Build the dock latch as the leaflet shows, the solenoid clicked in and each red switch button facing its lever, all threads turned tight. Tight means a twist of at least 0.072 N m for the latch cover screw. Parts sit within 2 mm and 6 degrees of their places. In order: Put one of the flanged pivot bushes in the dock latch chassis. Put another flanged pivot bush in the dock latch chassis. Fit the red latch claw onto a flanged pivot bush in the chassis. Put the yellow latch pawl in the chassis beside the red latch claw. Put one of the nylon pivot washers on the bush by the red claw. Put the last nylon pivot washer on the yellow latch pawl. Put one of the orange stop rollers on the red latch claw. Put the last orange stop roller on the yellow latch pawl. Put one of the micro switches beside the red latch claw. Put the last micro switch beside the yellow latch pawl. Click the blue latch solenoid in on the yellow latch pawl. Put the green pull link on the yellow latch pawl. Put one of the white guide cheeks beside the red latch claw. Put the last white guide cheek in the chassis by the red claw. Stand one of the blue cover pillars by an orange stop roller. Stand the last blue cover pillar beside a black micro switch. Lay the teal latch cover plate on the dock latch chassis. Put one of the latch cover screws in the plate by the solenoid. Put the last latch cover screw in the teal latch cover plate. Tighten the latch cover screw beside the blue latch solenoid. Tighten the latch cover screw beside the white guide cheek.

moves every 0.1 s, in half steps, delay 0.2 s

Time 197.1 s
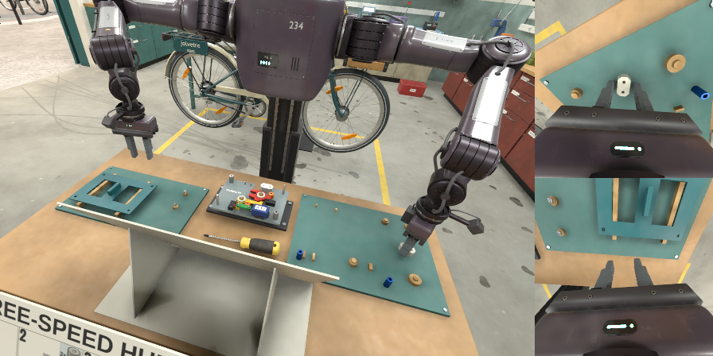C538 R414617416500600500400500508036e388527481 L604637358500600500433500426036e637530412

hold
hold
hold
hold
hold
hold
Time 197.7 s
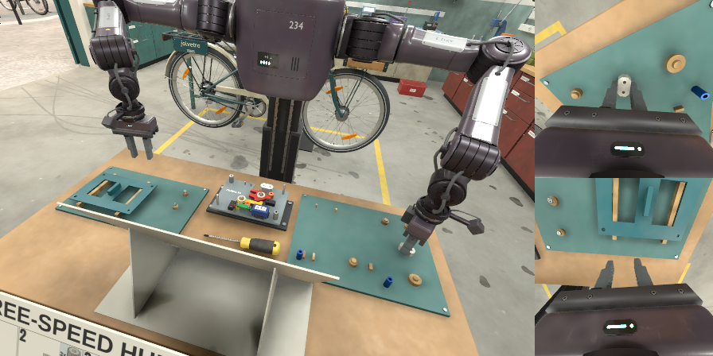C538 R414617416500600500400500508036e388527481 L604637358500600500433500426021e637530412

L499488502
L499474502
L501452502
L499436504
L488428507500498500500
L473430515500496500500
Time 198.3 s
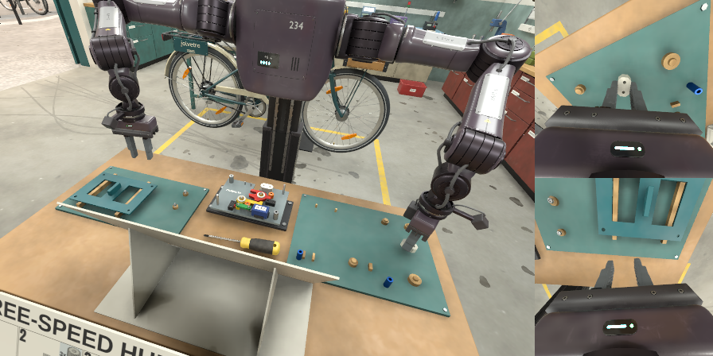C538 R414617416500600500400500508036e388527481 L604631358500600500433500426021e638529415

L443454529500492500500
L415480539502490501500
L403494546502488501500
L400498547500486500500
L402500548500488500500
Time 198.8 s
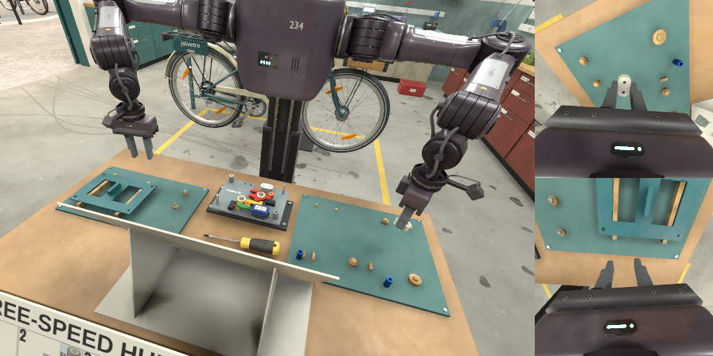C538 R414617417500600500400500508036e388527481 L592617363500600500437500422021e639528416

L405500547500488500500e459486440
L403500546499486502500e449484435
L403498546501486502500
L404500549502488501500
L403498546500488500500
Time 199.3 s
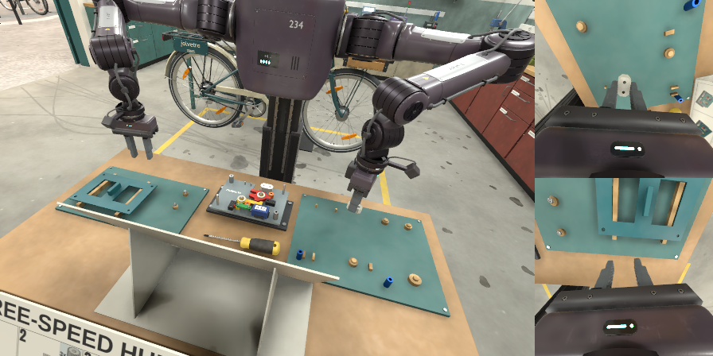C538 R414617416500600500400500508036e388526481 L565617375500600499447500415021e629525401

L403498546499486502500e403480433
L402498548499486502500e395480439
L405498547499486502500e394492450
L405500547502486501500e381484458
L405498547502488501500e380484468
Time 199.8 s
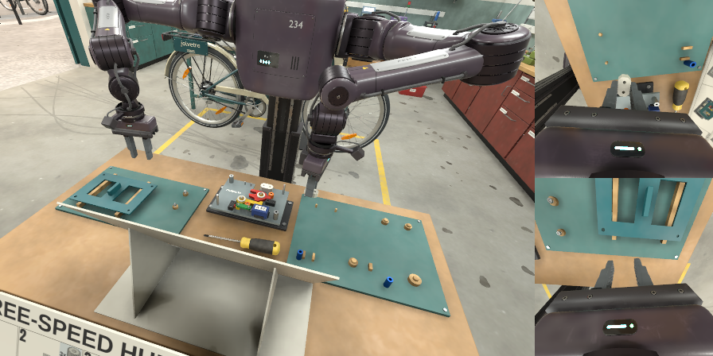C538 R414617416500600500400500508036e388526481 L537617388500600499458500409021e605521382

L405498547499488502500e385500480
L407500547499486502500e393510489
L409500546500488500500e387500500
L421508541500490500500e400488508
L436516533499492502500e419500511
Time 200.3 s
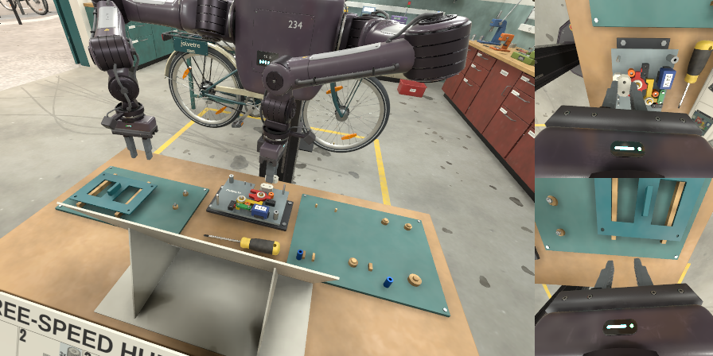C538 R414617417500600500400500508036e388526481 L510617401500600500470500405021e572520375

L463526518501494502500
L490534505
L502528501
L504516501
hold
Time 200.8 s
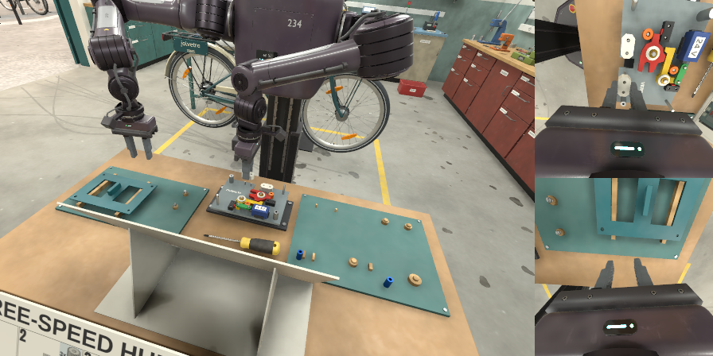C538 R414617417500600500400500508036e388526481 L495623407500600501476501403021e554522376

L501500502
hold
hold
hold
hold
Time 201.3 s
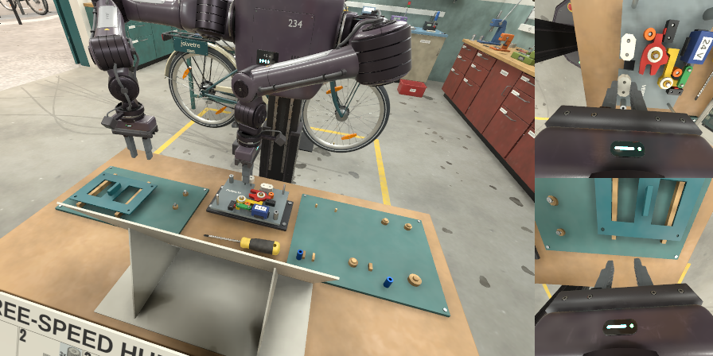C538 R414617417500600500400500508036e388526481 L495625407500600500476500403021e554524376

L504500501
L506500502
hold
L504498501
hold
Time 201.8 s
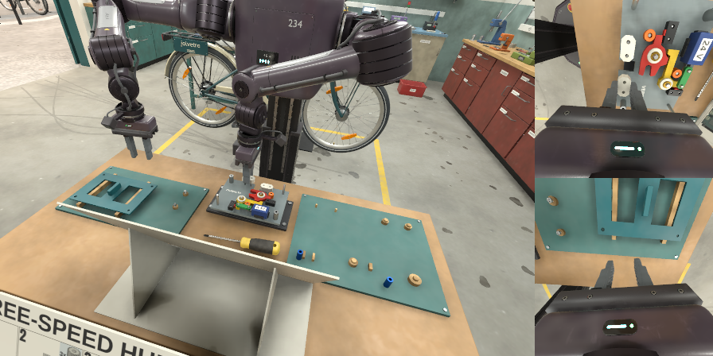C538 R414617416500600500400500508036e388526481 L496625407500600501476500403021e554524376

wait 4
L500504500
L499510502
L501510502
L501508502
hold
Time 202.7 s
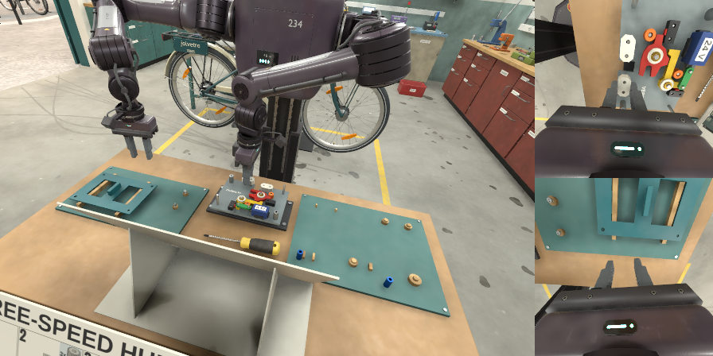C538 R414617416500600500400500508036e388526481 L496627407500600501476501403021e554525376

hold
hold
L504504501
L504510501
L502510501
L502506501498500499510
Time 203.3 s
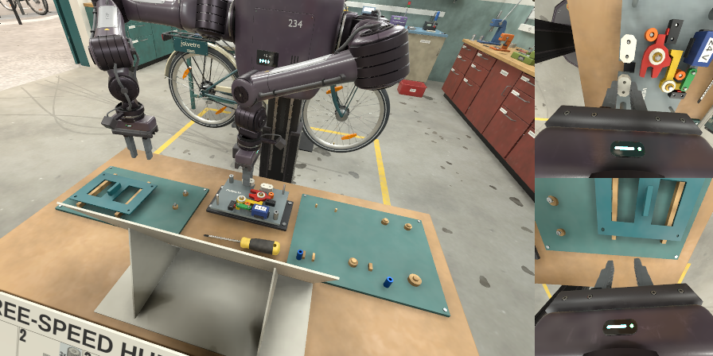C538 R414617417500600500400500508036e388526481 L496629407500600500476500403021e554526376

L501502502498500499505
hold
hold
hold
hold
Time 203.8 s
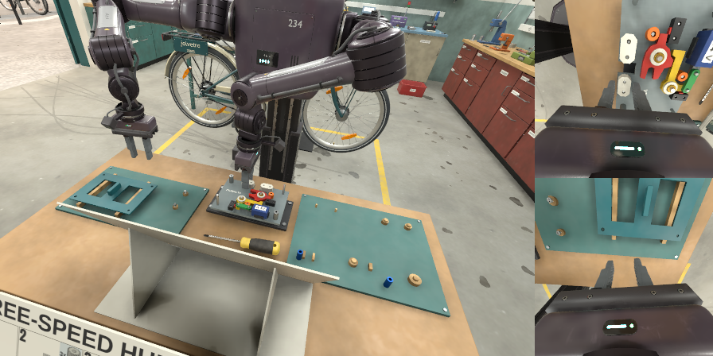C538 R414617417500600500400500508036e388526481 L495630407500600500476500403027e553527377

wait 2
L504488501
L504476499
L507458496
L516446490500502500503e526462497
Re499500496 L541456468500504500500e554462493
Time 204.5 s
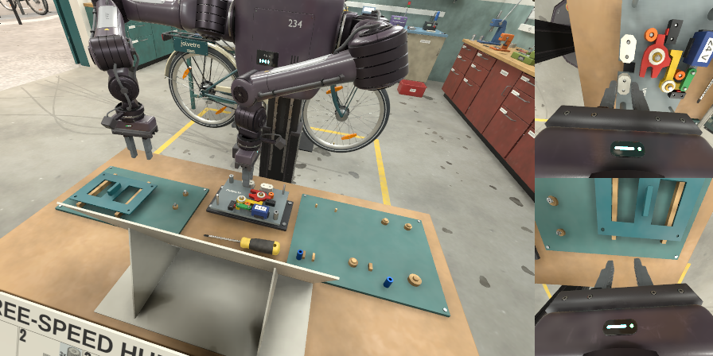C538 R414617416500600500400500508036e388526481 L496627407500600500476500403026e554525376

L566476447500506500500e582472491
L578490434500506500500e593480494
L583498433500506500500e596488501
L581500430500506500500e591488508
L580500434500506500500
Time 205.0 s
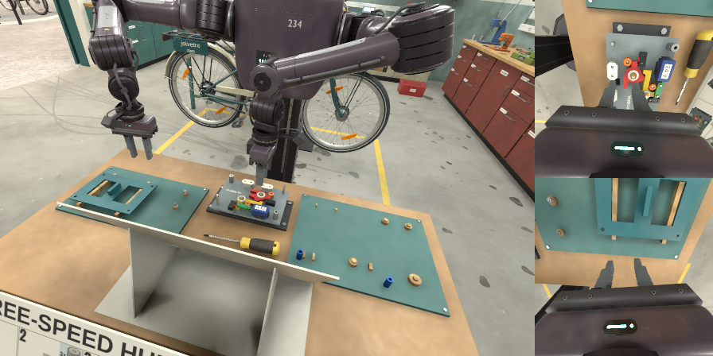C538 R414617416500600500400500508036e388526481 L508618396500600500473500404029e571517375

L581498432500506500500
L581500432500506500500
L581500430498506499500
L581500430499506498500e560492524
L581498432501506498500e547488524
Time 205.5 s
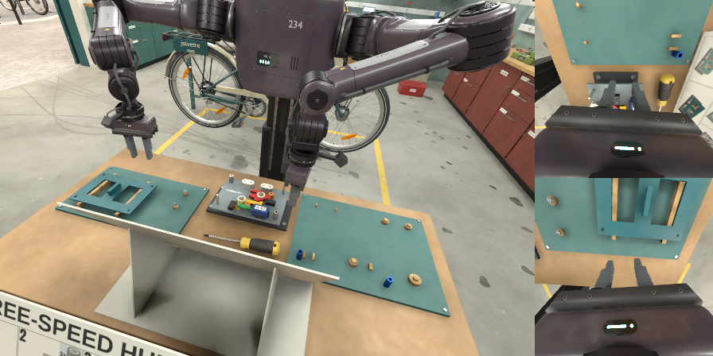C538 R414617417500600500400500508036e388526481 L530618377499600501467500406029e596515380

L581498432500506500500e545500524
L581498432498506499500e549516525
L582500435498506499500e536520519
L580500434500506500500e523512513
L579500432500506500500e516500511
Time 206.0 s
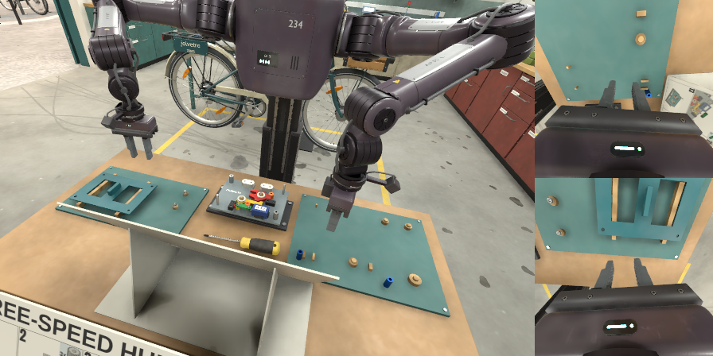C538 R414617416500600500400500508036e388526481 L552618357500600500462500408029e612515387

L579500432498506499500e512508508
L576498435498506499500e508518502
L568508445500506500500
L554520458500504500500
L530528476
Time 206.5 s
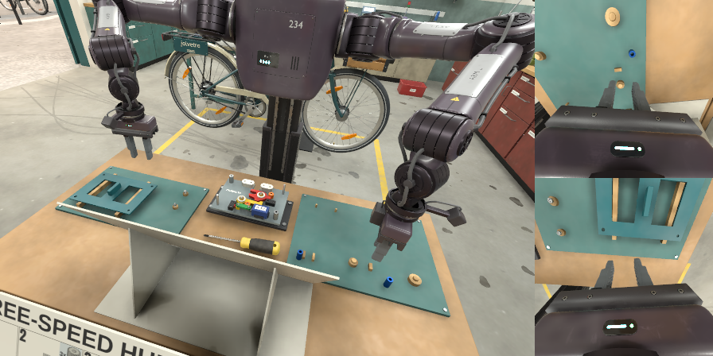C538 R414617416500600500400500508036e388526481 L574618338499600500456500410029e618518391

L509532492498502499500
L500526500e490522491
L499516502e493520494
Le497512497
L501500502
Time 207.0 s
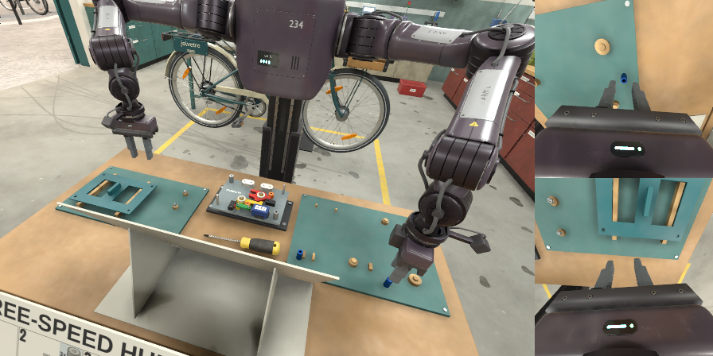C538 R414617416500600500400500508036e388526481 L582626332500600500454500411029e616523389

hold
hold
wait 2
L499498504
L497498503
hold
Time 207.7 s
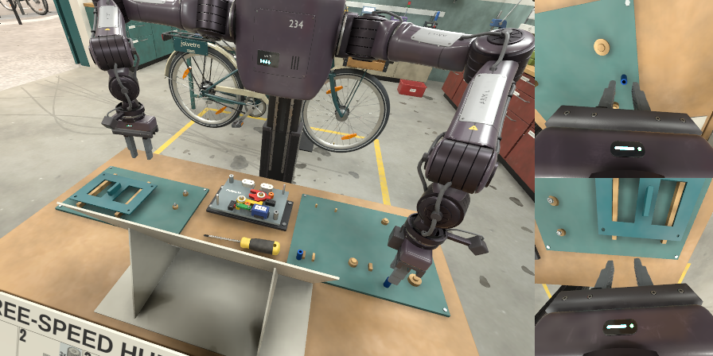C538 R414617416500600500400500508036e388526481 L582627332500600500454500411029e617524389

hold
hold
L499510502
L499522502
L499528502
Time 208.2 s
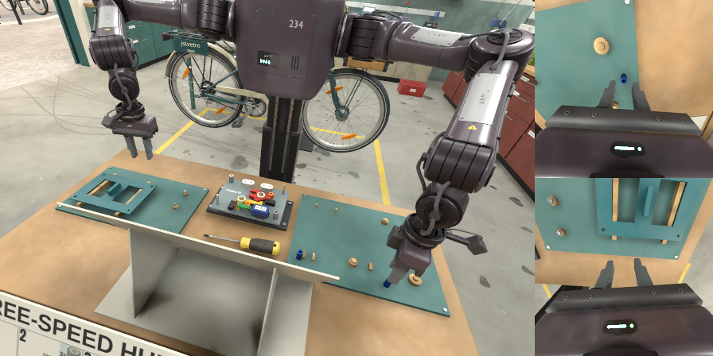C538 R414617416500600500400500508036e388526481 L581627332499600500454500411029e616524389

L499528502
L499522502
L501514504
L501506502
hold
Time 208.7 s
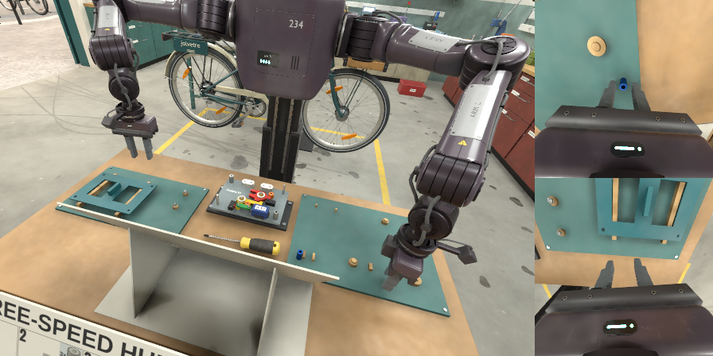C538 R414617416500600500400500508036e388526481 L581634332500600500454500411029e615527387

hold
L501498502500500500480
hold
hold
hold
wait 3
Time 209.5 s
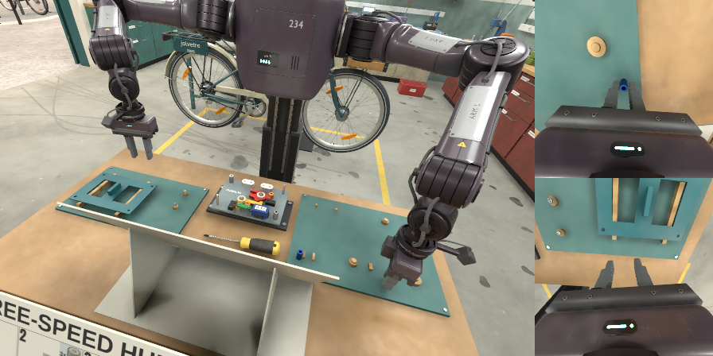C538 R414617416500600500400500508036e388526481 L581635332500600500454500411013e615528387

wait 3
L499488502
L499472502
L501450502
L501434504
L495424511
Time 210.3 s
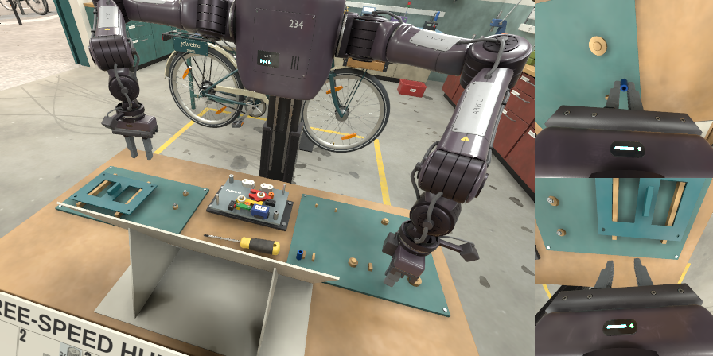C538 R414617416500600500400500508036e388526481 L581631332500600500454500411013e615526388

L482426524501502498500e509466511
L460450549501506498500
L439478572500508500500
L431494584500510500500
L431498586502510501500
